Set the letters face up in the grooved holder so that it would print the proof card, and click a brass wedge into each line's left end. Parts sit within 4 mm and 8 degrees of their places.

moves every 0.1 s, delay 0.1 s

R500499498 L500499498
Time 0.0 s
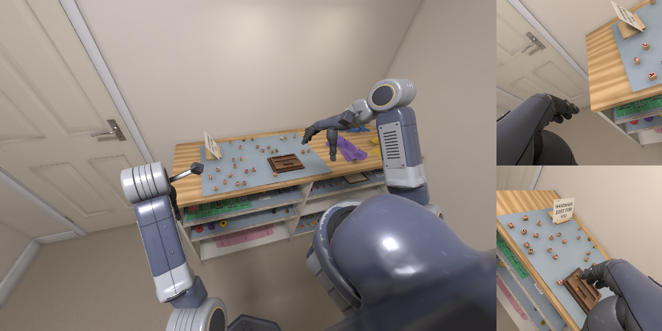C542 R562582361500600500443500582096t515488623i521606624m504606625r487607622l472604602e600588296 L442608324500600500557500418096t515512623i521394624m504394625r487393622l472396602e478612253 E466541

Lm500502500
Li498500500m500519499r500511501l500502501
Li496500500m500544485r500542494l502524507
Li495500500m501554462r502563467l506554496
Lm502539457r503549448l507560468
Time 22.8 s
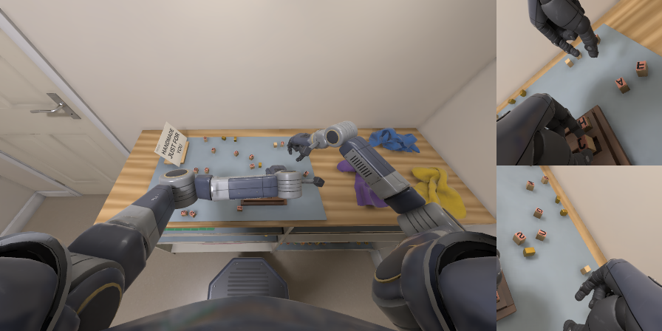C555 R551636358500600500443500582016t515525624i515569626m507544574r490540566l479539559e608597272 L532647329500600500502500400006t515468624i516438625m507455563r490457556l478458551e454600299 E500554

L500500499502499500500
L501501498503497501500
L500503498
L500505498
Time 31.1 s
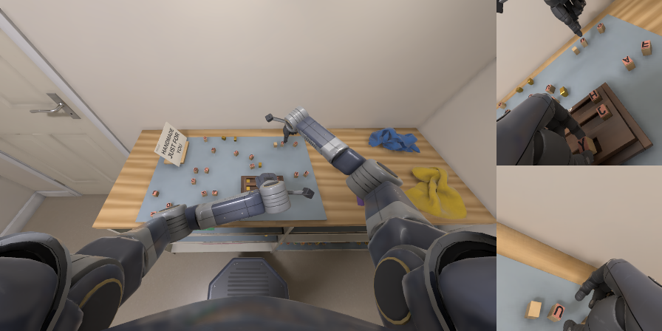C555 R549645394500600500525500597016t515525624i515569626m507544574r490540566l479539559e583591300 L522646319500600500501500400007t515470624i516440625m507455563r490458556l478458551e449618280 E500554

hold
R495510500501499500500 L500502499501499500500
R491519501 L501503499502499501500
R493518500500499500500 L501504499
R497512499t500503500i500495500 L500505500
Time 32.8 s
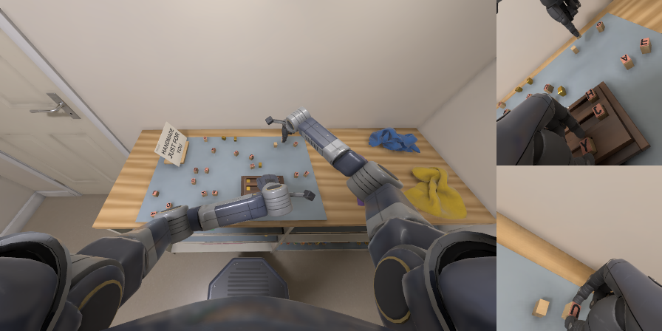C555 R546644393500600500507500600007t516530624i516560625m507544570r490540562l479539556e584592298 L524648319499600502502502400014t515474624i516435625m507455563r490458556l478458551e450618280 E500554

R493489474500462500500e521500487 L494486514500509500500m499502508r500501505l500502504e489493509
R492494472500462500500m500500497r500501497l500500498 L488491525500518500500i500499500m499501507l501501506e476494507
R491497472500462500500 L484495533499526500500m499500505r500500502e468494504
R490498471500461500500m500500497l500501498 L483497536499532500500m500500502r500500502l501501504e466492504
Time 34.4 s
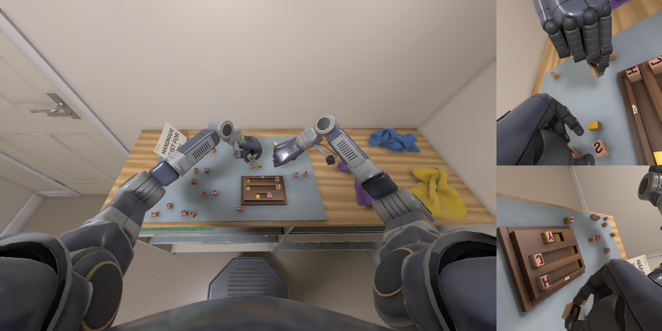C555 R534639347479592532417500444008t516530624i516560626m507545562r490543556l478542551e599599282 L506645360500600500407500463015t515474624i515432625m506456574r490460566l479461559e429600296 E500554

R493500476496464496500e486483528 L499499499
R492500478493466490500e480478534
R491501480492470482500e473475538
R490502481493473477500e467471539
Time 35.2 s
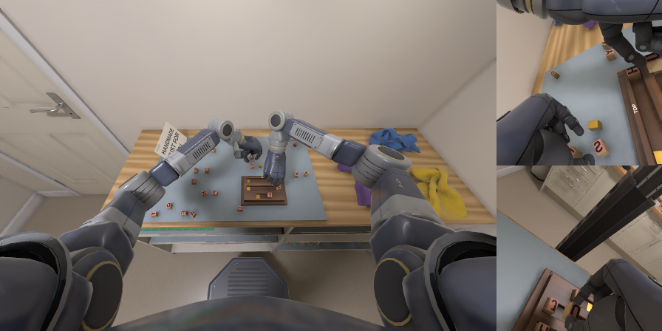C555 R529642328497600501496500400008t516530624i516560626m507545562r490543556l478542551e582581305 L506645360500600500407500462015t515474624i515432625m506456574r490460566l479461559e429600295 E500554

R501510498500499499500e495503501
hold
hold
hold
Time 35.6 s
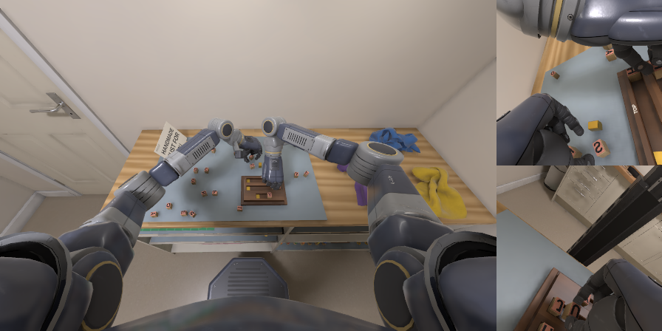C555 R529646328500600500501500400008t516530624i516560626m507545562r490543556l478542551e579581306 L506645360500600500407500462015t515474624i515432625m506456574r490460566l479461559e429600295 E500554

hold
hold
R499500499
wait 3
R501501499498501501500
R502503499496501501500
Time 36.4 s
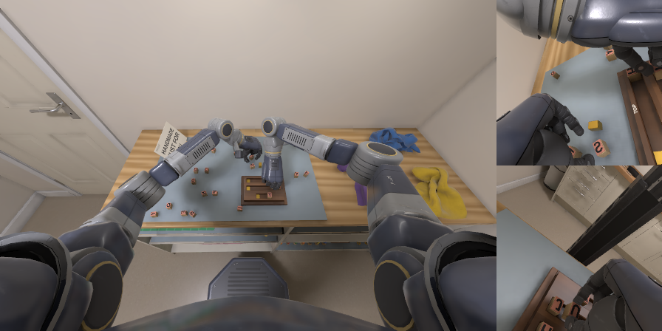C555 R528646328500600500501500400008t516530624i516560626m507545562r490543556l478542551e579581306 L506645360500600500407500462015t515474624i515432625m506456574r490460566l479461559e429600295 E500554

R501504499496501500500
R501505500 L500501498
R501505500 L501510495
R502505499 L502518492
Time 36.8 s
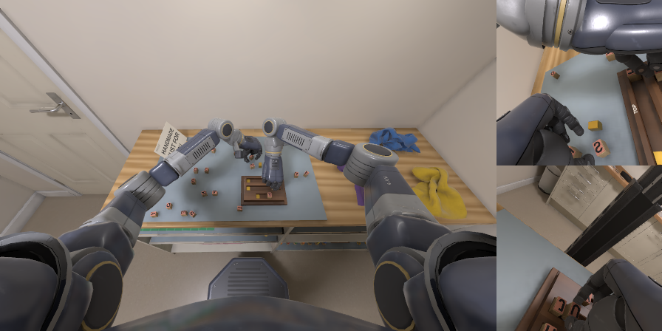C555 R529648328499600495500495400008t516530624i516560626m507545562r490543556l478542551e578582306 L506646360500600500407500462015t515474624i515432625m506456574r490460566l479461559e429600295 E500554

R502503498 L501518494
R502502498t500508498i501492498 L500512498t500496500i500504500
R501501499t500503499i500497499 L500507499t500495500i500505500
R500501499t500499500i500501500 L500503499500501500500i500505500
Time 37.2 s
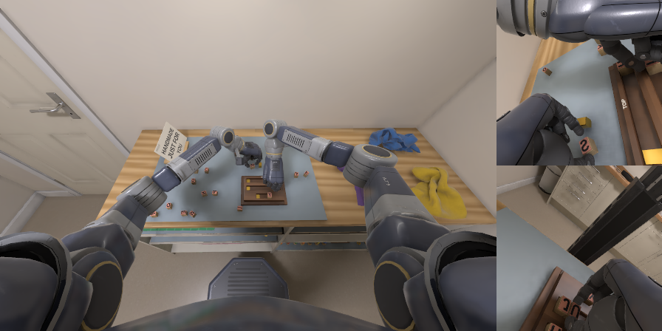C555 R530649328500600495500495400008t515530624i516560626m507545562r490543556l478542551e578583306 L507652358500600500407500462015t515474624i515432625m506456574r490460566l479461559e430603293 E500554

Rt501498500i500502500 Lt500496500i500505500
R500499499t501496500i500503499 L500500499500500500500t500496500i500505500
R500494499t500496500 Lt500499499i500503499
R500489499t500496500i500504500m500500501 L500498499t501494498i501507497m500500498r500500498l500500499
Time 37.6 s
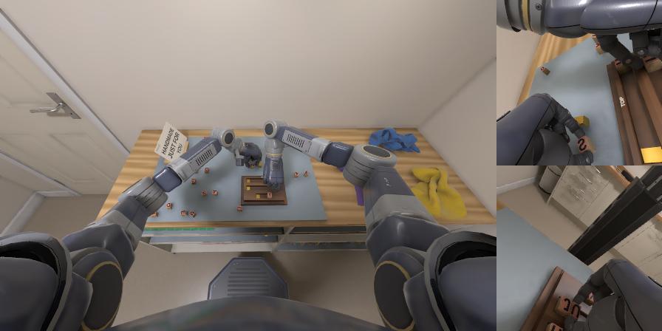C555 R530650328500600495500495400011t516528624i515563626m507545562r490543556l478542551e578583306 L507654358500600500407500463008t515470625i515437626m506456574r490460566l479461559e430603293 E500554

R501485499i500505500m500500502r500497503l500499501 L500490499t501490497i502510496m500500497r500500497l500500497e498494504
R504483501t500499500m500498507r500498506l501498505e504485504 L500481498500498500500t501488497m500500497r500500497l501500497e496491505
R514485509501502501500m499499508r500499505l500498504e508481504 L502474495500490500500m500500497r500500497
R525490518502503501500m499499508r500500503e509485502 L504471491500481500500m500500497r500500497l501499498
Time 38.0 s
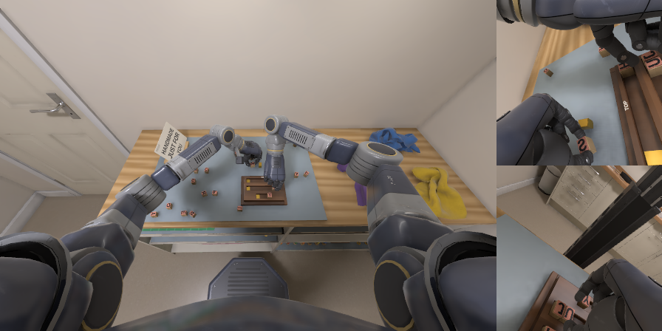C555 R531644328500600495500495400017t516524624i515568625m507544565r490540559l478540553e580579306 L507650358500600500408500462007t515470624i516439625m506456572r490460563l479461557e429602294 E500554

R535495524502505501500m500500502r500501504l500499505e508490500 L511476481500473500500i501510497m500500497r500500497l500500498e503514490
R539499527502506501500m500500502 L517484470500467500500m500500497r500500497l500500498e513522485
R537502525502505500500m500500502r500500502 L520491464500464500500m500500497r500500497l500500498e519520487
R530505520502504498500r500500502 L521496463500464500500
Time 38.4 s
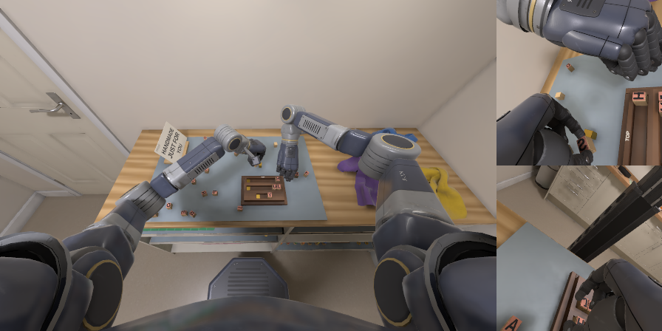C555 R544641339497600498492498400017t515524624i515569625m506543572r490541564l478539559e584574306 L511640350500600500429500430007t515469624i516439625m506456568r490460560l479460554e430607290 E500554

R519508513502503498500r500499501 L521500463500464500500m500500497r500499498l500499498
R510509507501502498500 L520503464500464500500
R505505503 L517507469500468500500
R501501500 L513511475499475501500m500499498r499499499l500499499
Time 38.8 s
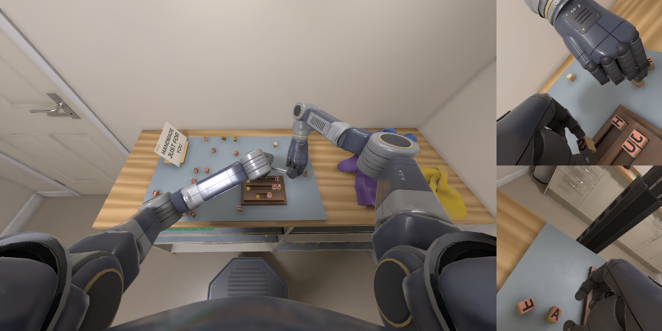C555 R554645346499600500487500401017t515524624i515569625m506543574r490540566l478539560e582574307 L520639335501600500476501403007t515469624i516439625m506456565r491459557l479459552e442613286 E500554

L507515486499485501500
L502516494e504501498
L500510498500499500500r500498499
L499503499
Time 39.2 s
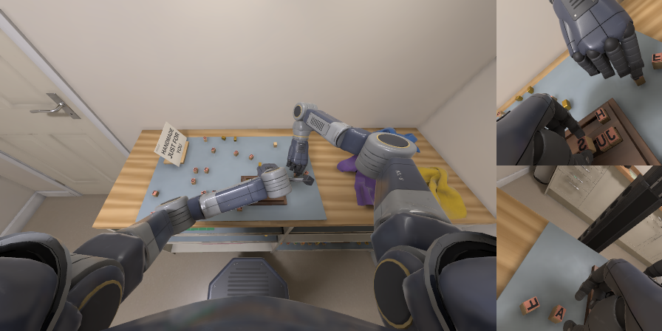C555 R554645346500600500487500401017t515524624i515569625m506543574r490540566l478539560e582574307 L524645328500600500501500400007t515469624i516439625m506455563r490459556l478458551e450615285 E500554

hold
hold
R503509499 L501501499499501501500
R506518499 L502503500498501501500
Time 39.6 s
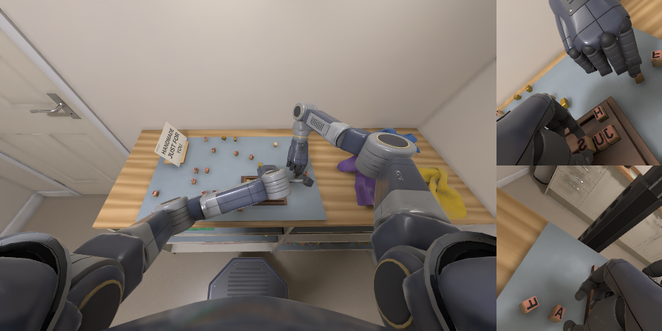C555 R554645346500600500487500401017t515524624i515569625m506543574r490540566l478539560e582574307 L524646328500600500501500400007t515469624i516439625m506455563r490457556l478458551e450615285 E500554

R504518498500499500500 L501504500
R501513498t500503500i500497500 L500505500
R499507499 L500506499
Rt499503500i499497500 L501505499500500500500
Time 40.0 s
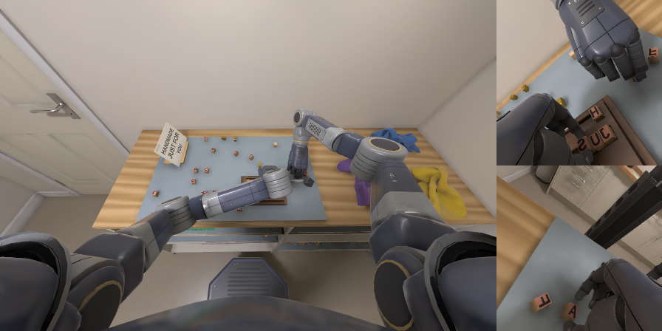C555 R556653346500600500488500401016t516525624i516568625m506543574r490540566l478539560e579578307 L525648328499600498500498400007t515469624i516439625m506455563r490457556l478458551e451615285 E500554

R499500499t499503500i499497500 L501503499
Ri500496500 L501501499t501492498i501507498
Rt500503500i500496500 L500501499t500497499i500502499
R499498498t500503500i500496500 Lt500501500i500499500
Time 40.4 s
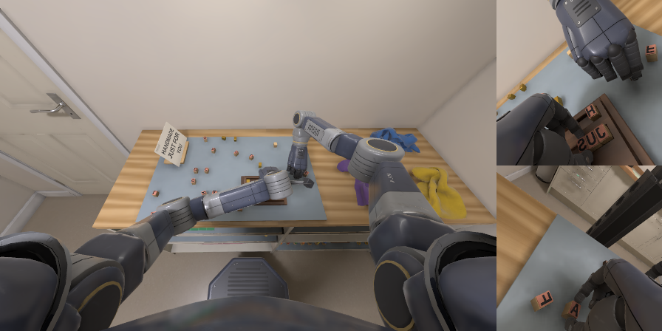C555 R556654347500600500488500401010t515529624i515565625m506543574r490540566l478539560e579578307 L526650328499600498500498400007t515469624i516439625m506455563r490457556l478458551e451615285 E500554

R499489498i500496500 Lt500502500i500498500
R500479498501502501500t500501500i500497499 L499499499t500502500i500497500
R501480498502510507500t501505499i501494498m500500499r500500499l501501499 L499494499
R502485498503519514500t501510497i501490497m500500497r500500497l501500497e532500484 L499489499t500504500i500496500
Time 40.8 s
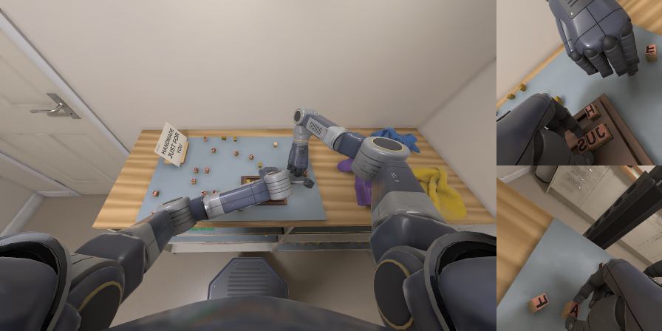C555 R556649346499600501487501401008t515530624i515562626m506543574r490540566l478539560e582577306 L526650328499600498500498400010t515471624i516437625m506455563r490457556l478458551e451615284 E500554

R501488496506525520500t501511497l501500497e543508472 L498483501m500500502r500501502l500501502
R499489495510529523500t501511497i502490497m500500497r500500497l501500497e549518458 L493481505i499497500m500501506r500502506l500501503
R495489494510533518500m500500497r500500497l501500497 L479485515500502500500r500501505l501503504
R489489493507535510500m500500497 L465491526500504500500r500501503l501501505
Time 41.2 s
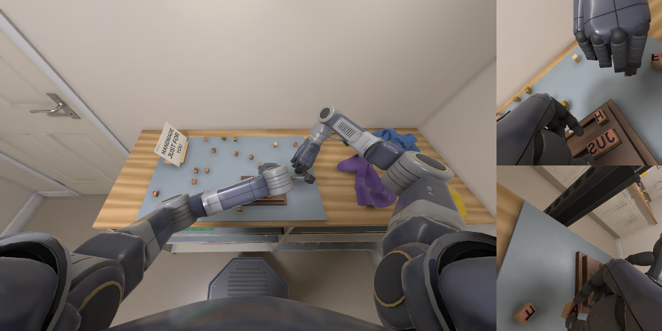C555 R555644346475596515453501412007t515531624i515561625m506543571r490540562l479539556e601580293 L524644330499600498501498400016t515475624i515433625m506455565r490458558l478459553e451613286 E500554

R484491494500537502500m500500497r500500497l500500498e521515463 L452496535500505499500m500500502r500500502e466501496
R482493495493537496500e513505478 L446499540500505499500m500500502r500500502l500500503e463500494
R482494496487536493500m500500497r500501497l500501498e506497493 L445500542501505500500m500500502r500500502e467498494
R483496497482535494500e502492504 L446499542501506500500m500500502r500500502l500500502e470495495
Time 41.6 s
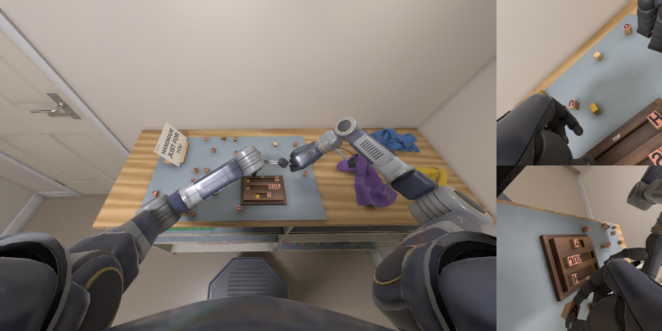C555 R550640345483594529413500451007t515531624i516561625m506544567r491540559l479539554e611587277 L505641345499600498494498400016t515475624i515431625m507456569r490459563l479461558e437614285 E500554

R485497497480535496500m500500497e499492508 L446499542501506500500m500500502r500500502e473493497
R486498497480535498500i501490497m500501498r499501499l500501499e499494506 L446499542501506499500m500500502e476491500
R485499496487537501500e504498496 L446499541501506499500m500500502r500501501e479488503
R484499495495540501500 L446500540501506500500m500500502r500501501e482485507
